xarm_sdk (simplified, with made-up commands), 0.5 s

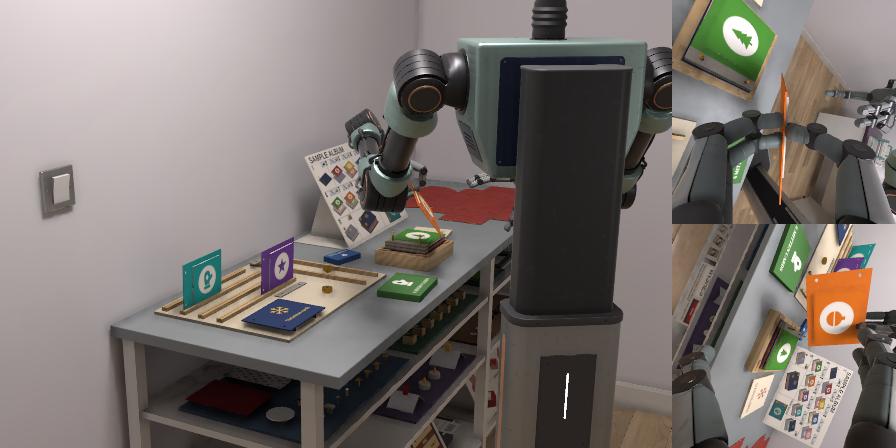R 592 -47 185, 6 77 -64, -13 64 76, 126, tips 0 -85 139, 12 84 141, -12 84 141. L 603 146 221, 15 -62 -77, -14 -79 60, 0, tips 0 9 129, 12 -8 130, -12 -8 130. Base. Camera -1579 542 741, 96 -8 -26, -9 -100 0
right.set_servo_cartesian([592.0, -47.0, 184.8, 130.0, 7.7, -177.9])
right.set_gripper_position(850)
right.move_thumb(0.0, -84.8, 139.4)
right.move_index(11.5, 84.1, 140.6)
right.move_middle(-11.5, 83.7, 140.6)
left.set_servo_cartesian([603.3, 146.0, 221.3, 142.1, -11.7, -1.2])
left.set_gripper_position(0)
left.move_thumb(0.0, 9.2, 128.7)
left.move_index(11.5, -7.8, 129.9)
left.move_middle(-11.5, -7.6, 130.1)
base.move(0.0, 0.0, 0.0)

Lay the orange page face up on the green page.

right.set_servo_cartesian([590.9, -41.9, 188.5, 126.5, 10.4, -173.3])
right.move_thumb(0.0, -85.0, 139.0)
right.move_index(11.5, 83.6, 140.5)
right.move_middle(-11.5, 83.8, 140.5)
left.set_servo_cartesian([634.5, 36.5, 206.8, 132.4, -10.9, 5.6])
left.set_gripper_position(3)
left.move_thumb(0.0, 3.8, 125.0)
left.move_index(11.5, -4.5, 127.4)
left.move_middle(-11.5, -3.4, 127.6)
